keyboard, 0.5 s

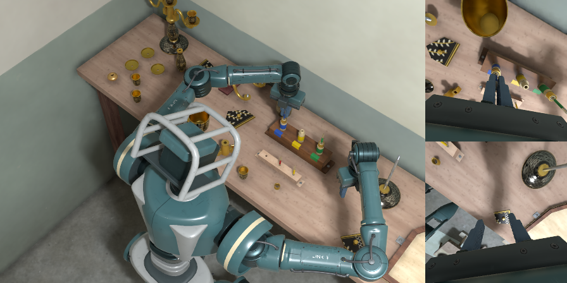R 401 1476 861, 1 100 0, 97 -1 23, 49. L 230 1531 1215, 0 100 2, 86 0 -51, 5. Base. Camera 2559, -1 81 58, 100 2 0

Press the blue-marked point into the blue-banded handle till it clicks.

L> r17 z13
